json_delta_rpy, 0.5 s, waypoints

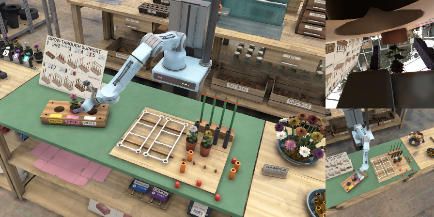R 708 -271 84, 12 -86 -50, 99 13 0, 68. Base. Camera 1698 563 1064, -73 -28 -63, -40 92 5

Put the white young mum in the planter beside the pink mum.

{"arm": {"position": {"x": -4.1, "y": 175.2, "z": 95.0}, "rotation": {"roll": 31.6, "pitch": 4.2, "yaw": -2.8}, "grip": 1.00}}
